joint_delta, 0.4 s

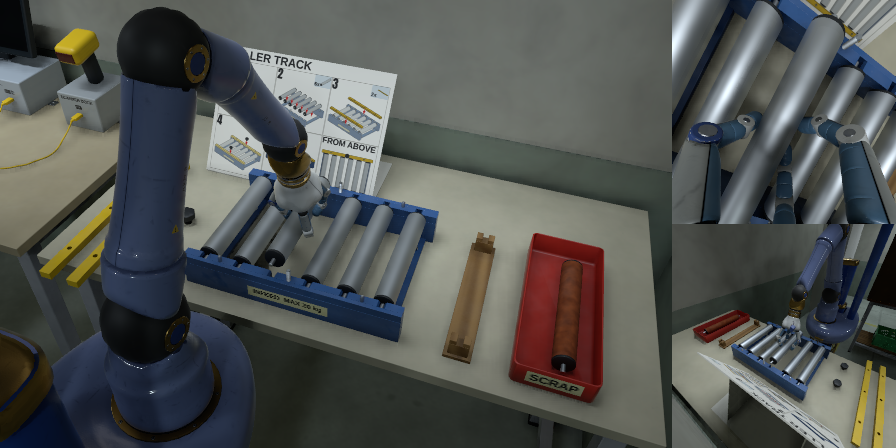R joints 9 14 0 128 10 18 72, 487 -52 97, 35 0 -94, 0 -100 0, 39, tips 0 -36 147, 21 13 145, -19 12 144. Torso joints 537. Base. Camera -332 -387 841, 72 24 -65, 33 -94 2

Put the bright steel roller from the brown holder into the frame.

R509538511515518439490485t500521493i499487497m502487496 B500500500
